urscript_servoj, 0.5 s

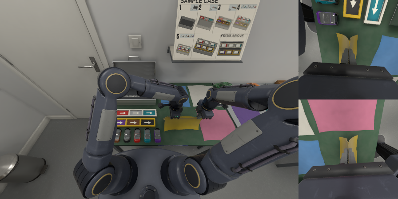R joints -10 15 -30 118 -17 44 -98, 362 -329 111, 0 0 -100, -100 0 0, 2. L joints -35 56 22 88 -36 61 -15, 364 -148 110, 0 0 -100, 100 1 0, 2. Torso joints 498. Base. Head 0 52. Camera 48 -2 705, 61 0 -79, 0 -100 0
servoj([-0.1681, 0.2637, -0.5232, 2.0535, -0.2922, 0.7628, -1.7024]) # right
rq_move(250) # right
servoj([-0.6131, 0.9700, 0.3874, 1.5314, -0.6226, 1.0702, -0.2665]) # left
rq_move(250) # left
set_torso([0.498])
set_base([0.000, 0.000, 0.0000])
set_head([0.0010, 0.9090])

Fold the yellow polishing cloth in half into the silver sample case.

servoj([-0.2408, 0.1227, -0.4990, 1.9694, -0.3354, 1.0028, -1.6514]) # right
rq_move(255) # right
servoj([-0.6303, 0.8804, 0.4275, 1.4556, -0.5600, 1.2289, -0.3104]) # left
rq_move(255) # left
set_base([0.000, 0.000, -0.0001])
